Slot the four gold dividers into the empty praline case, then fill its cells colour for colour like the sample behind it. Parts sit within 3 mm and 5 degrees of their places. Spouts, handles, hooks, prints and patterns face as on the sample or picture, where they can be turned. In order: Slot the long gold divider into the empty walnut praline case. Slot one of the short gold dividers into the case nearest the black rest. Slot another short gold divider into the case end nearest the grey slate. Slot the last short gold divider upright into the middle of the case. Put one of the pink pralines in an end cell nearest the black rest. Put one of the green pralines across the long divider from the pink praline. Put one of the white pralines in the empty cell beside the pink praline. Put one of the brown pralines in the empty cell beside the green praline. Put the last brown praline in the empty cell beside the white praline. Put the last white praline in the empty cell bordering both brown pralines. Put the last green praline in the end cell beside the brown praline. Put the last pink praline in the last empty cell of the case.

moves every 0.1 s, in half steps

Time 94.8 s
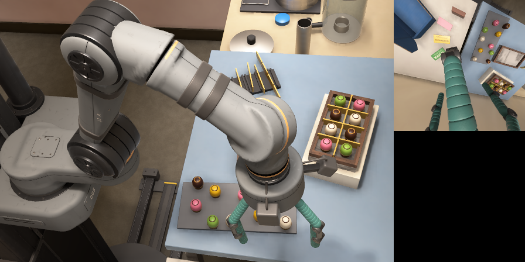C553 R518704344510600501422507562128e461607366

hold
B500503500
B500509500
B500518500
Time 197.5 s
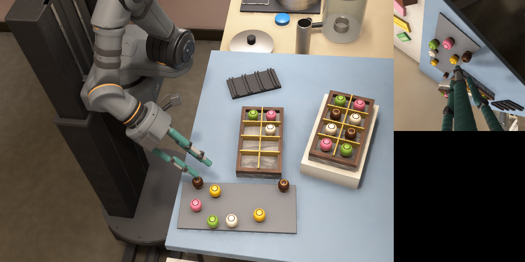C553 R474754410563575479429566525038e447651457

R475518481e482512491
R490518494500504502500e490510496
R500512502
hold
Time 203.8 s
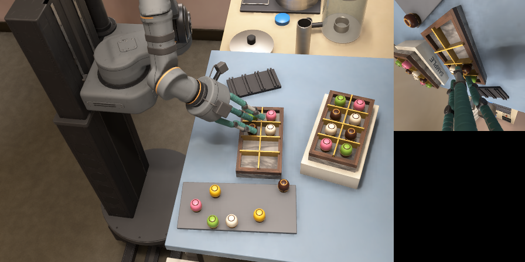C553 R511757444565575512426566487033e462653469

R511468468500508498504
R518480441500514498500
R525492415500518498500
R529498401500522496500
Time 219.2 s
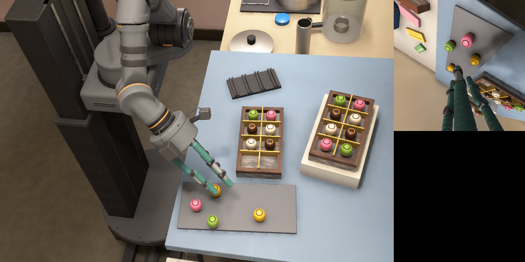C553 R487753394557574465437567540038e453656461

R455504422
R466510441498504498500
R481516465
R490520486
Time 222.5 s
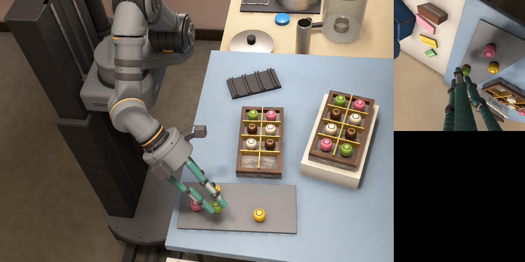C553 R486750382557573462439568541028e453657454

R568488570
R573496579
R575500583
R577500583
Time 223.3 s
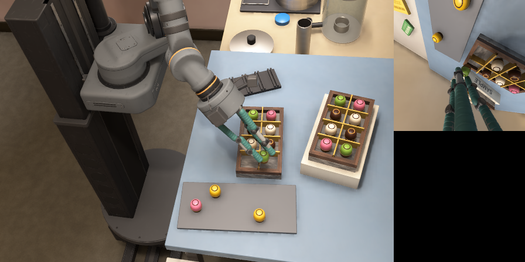C553 R516749414556573462439568541028e464651481

R527518529
R512520510
R502514500
hold
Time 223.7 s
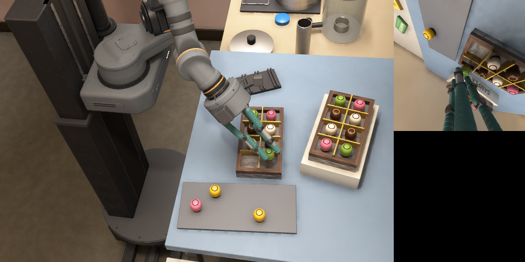C553 R520753418556573462439568541028e465653482

hold
hold
hold
R500508500
R500518502
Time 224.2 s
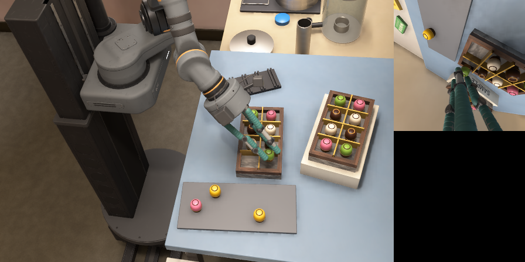C553 R520754418556573462439568541028e465653482

R500524502
R500526502
R500524500
R500518500e498516496
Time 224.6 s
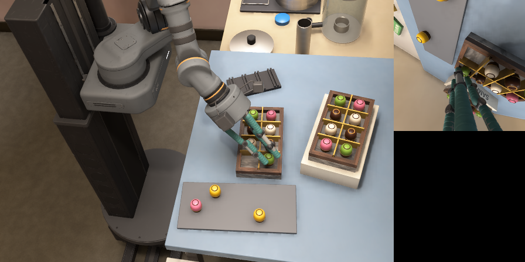C553 R520759418557573462439568541028e466657479

hold
R500502500500500500505
hold
hold
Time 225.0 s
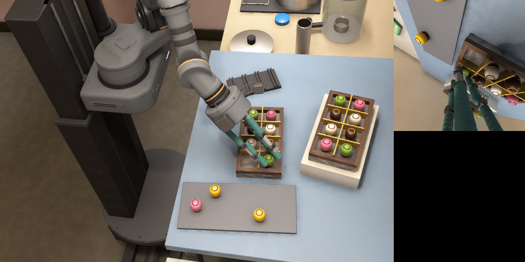C553 R520760418557573463439568541033e465658479

hold
hold
hold
R500486500
R496472500500500500504
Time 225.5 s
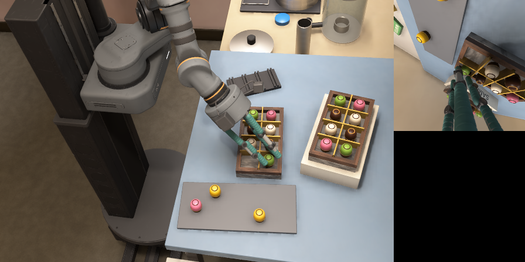C553 R520758418557573462439568541033e465657480

R484468493
R468472485500498500500
R443484470502496502500
R421496457502494502500
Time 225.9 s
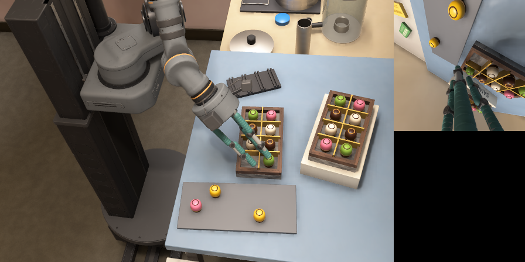C553 R511753414557574463438567540037e462653480

R408502451502494500500
R404502449502492500500
R404502449500492502500
R404502449500494502500
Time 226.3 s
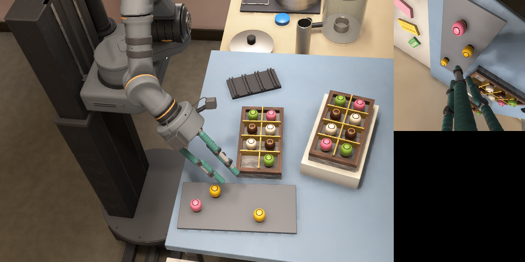C553 R493753404558574467436567537037e455655469

R404502451502494502500
R408502453502494502500e462510439
R423506461500494502500
R443512470500496502500
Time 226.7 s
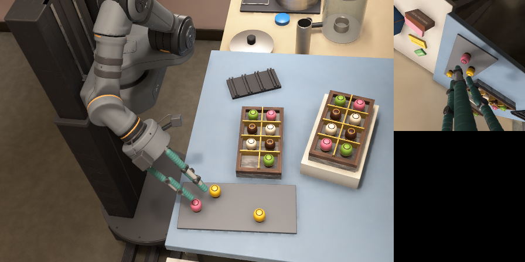C553 R474754394559575470434566535037e447657457

R467518483
R486520494
R498514498
R502504500500500500500
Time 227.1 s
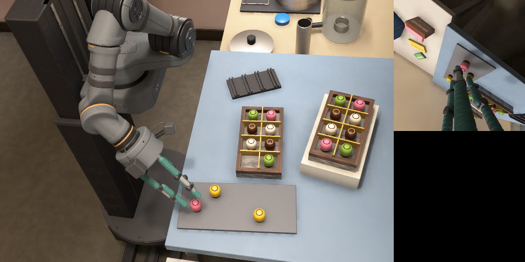C553 R469757392559575470433566534037e443660452

hold
R500500500
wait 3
R506506498
R510512494
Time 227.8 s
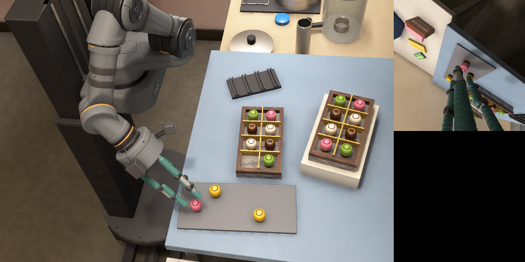C553 R469757392559575470433566534037e444660452

R514520492
R514524492
R510522494
R504514496
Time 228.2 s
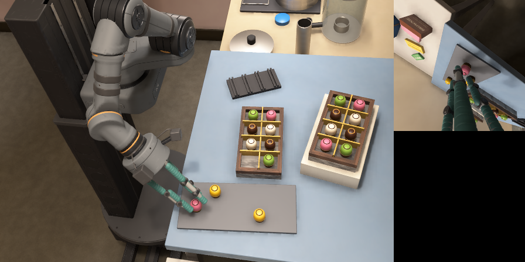C553 R472762390559575471433566534037e444663449

R502508498
hold
hold
R500498500500500500490
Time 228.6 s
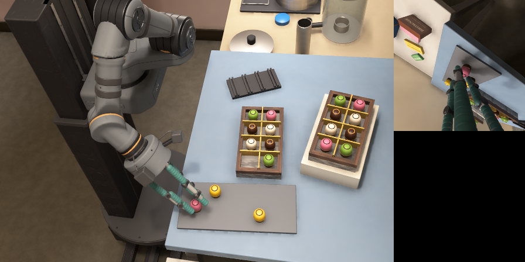C553 R473763390559575471433566534037e444663449

hold
hold
hold
hold
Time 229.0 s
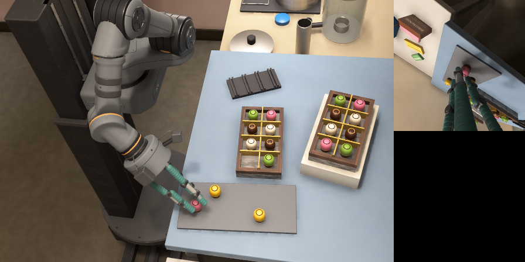C553 R473763390559575471433566534029e444663449

hold
hold
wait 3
R500488502
R500474502
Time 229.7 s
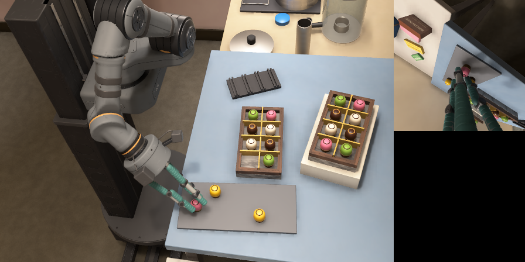C553 R473762390559575471433566534028e444663449

R502454502
R508440506
R525446521
R545466538
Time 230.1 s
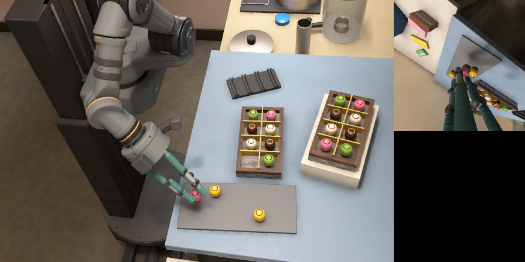C553 R475751392559575470433566534028e448657456

R564484552
R574496563
R578500567
R578500567
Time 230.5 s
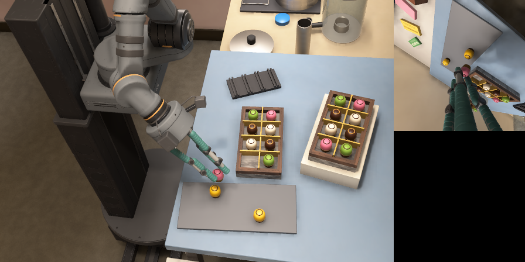C553 R490749405559575470433566534028e455652469

R576500565
R572500560
R560506550
R543512535
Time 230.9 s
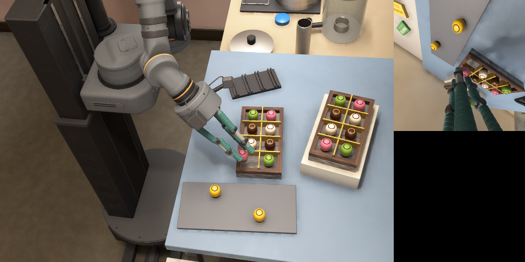C553 R505750417558575470433566534028e460650479

R523518519
R508518508
R500512502
R500504500
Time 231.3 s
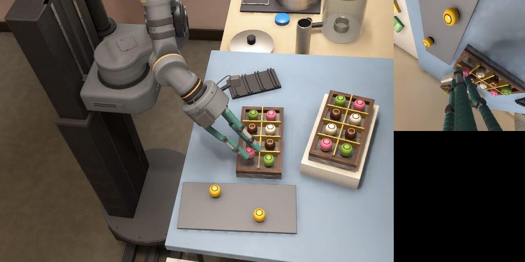C553 R508753420559575470433566534028e461651479

hold
hold
hold
R500508500
R500518498
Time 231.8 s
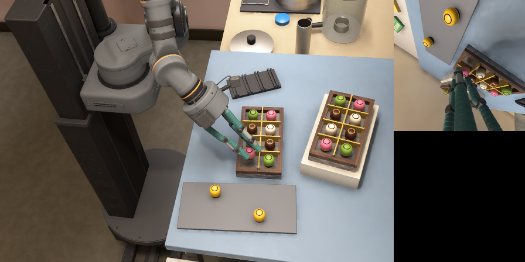C553 R508754420559575471433566534028e461652479

R500524498
R500526498
R500524500
R500516500
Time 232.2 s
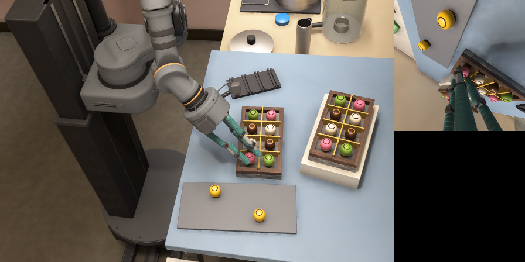C553 R508759420559575471433566534028e461654475

R500508500
R500502500500500500504
hold
hold
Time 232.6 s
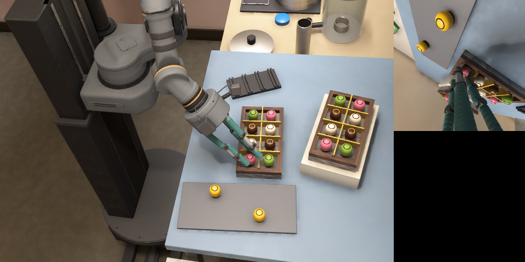C553 R508760420559575471433566534032e461655474

hold
hold
hold
R500502500
hold
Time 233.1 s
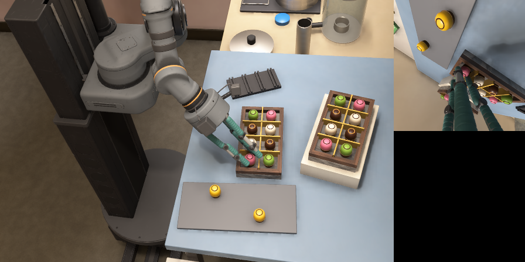C553 R508760420559575471433566534032e461655474

R500494500
R500482500
R500460500500500500538
R500436498
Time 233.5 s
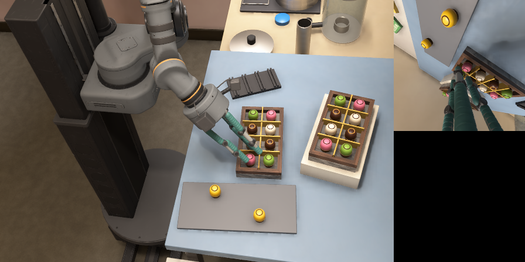C553 R508754420559575471433566534035e461652477

R496428486
R487434464
R482444445
R482452441
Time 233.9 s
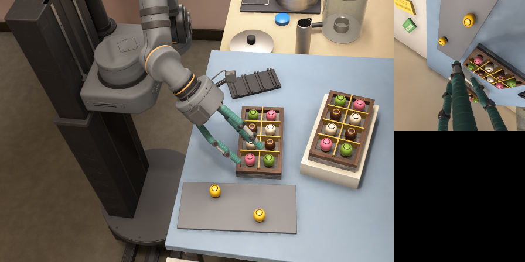C553 R505740411559576471433566534068e461648481

R486464451
R491476468
R495486482
hold
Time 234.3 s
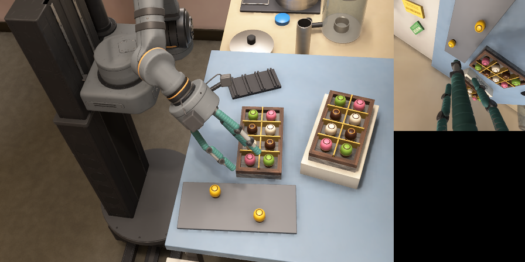C553 R503736405559576471433566534070e461648477

hold
hold
hold
hold
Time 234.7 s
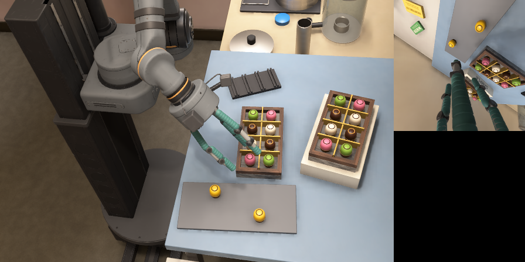C553 R503736405559575471433566534070e461648477

hold
hold
hold
hold
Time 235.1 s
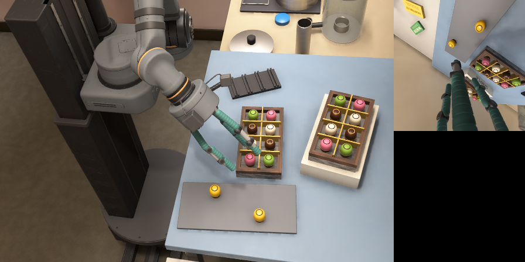C553 R503736405559575471433566534070e461648477

done
